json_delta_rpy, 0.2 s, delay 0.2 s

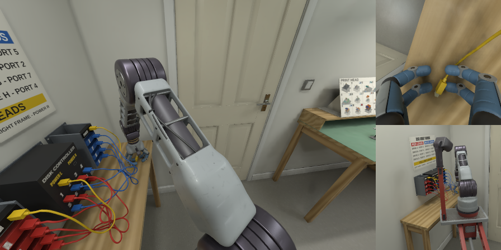R 903 -16 820, -1 1 -100, 9 100 1, 23, tips 18 -20 131, 18 19 130, -18 19 131, -18 -20 130. Base. Camera 277 132 1414, 65 -56 -51, -65 -76 0

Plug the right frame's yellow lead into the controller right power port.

{"arm": {"position": {"x": -0.3, "y": -0.2, "z": -0.5}, "rotation": {"roll": -0.1, "pitch": -0.2, "yaw": -0.1}, "grip": 0.19, "index": {"index_x": 0.0, "index_y": 1.0, "index_z": 0.3}}}
